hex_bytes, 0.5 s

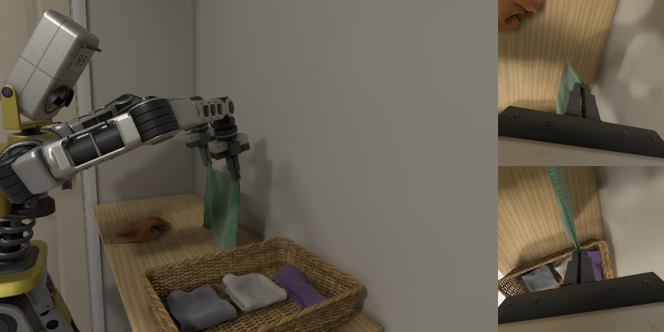R -32 241 979, 22 97 12, 85 -25 46, 3. L -141 244 1184, 22 97 12, 85 -25 47, 4. Base. Camera 532, 1 21 98, 100 -4 0

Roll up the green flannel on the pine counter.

80E62C97C8677F47F5FEE81A63496F86F7FA813FAF800800800
